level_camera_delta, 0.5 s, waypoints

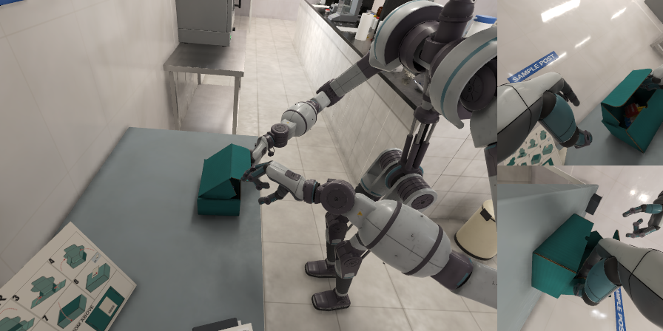R -26 684 883, -99 14 -3, 3 0 -100, 0, tips 21 41 152, 27 58 152, 9 56 78. L 63 570 593, -62 75 20, 65 65 -40, 44, tips 21 -14 153, 21 -102 155, 9 -54 93. Base. Camera 1575, 5 63 78, 100 -8 0

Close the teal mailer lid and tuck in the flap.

R500501500500500500500t505528489i505474485m500500501 L481471589497467445501t500500500i500500500m500500500 B500500500
